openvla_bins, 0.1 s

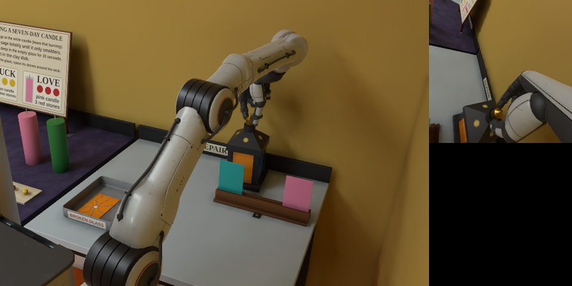R 116 -84 1429, -4 89 45, -44 -42 79, 17, tips 21 40 176, 22 93 178, 9 62 105, -14 57 94, -30 56 85. Base. Camera 1667, 4 -89 -45

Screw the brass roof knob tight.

127 128 128 129 114 121 32 128 128 128 128 128 128 128 128 128 128 128 128 128 128 128 128 128 128
